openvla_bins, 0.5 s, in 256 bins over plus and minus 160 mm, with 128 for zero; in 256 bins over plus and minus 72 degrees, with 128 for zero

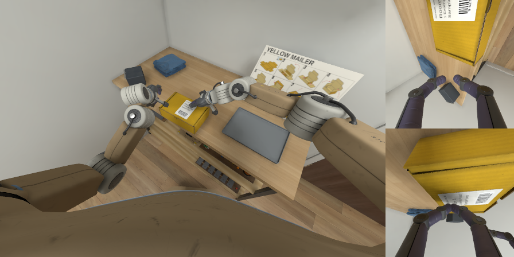R 2 -135 682, -50 -2 86, -69 61 -39, 0, tips 0 -3 145, 0 7 146. L -172 -162 639, 4 -24 97, -42 88 24, 14, tips 0 15 146, 0 -15 146. Base. Head 5 57. Camera 601, 0 -54 -84

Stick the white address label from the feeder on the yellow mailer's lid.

130 133 139 128 128 128 0 128 127 130 128 130 130 128 128 128 128 128 128 28 128 128 128 128 128 128 128 128 128 128 128
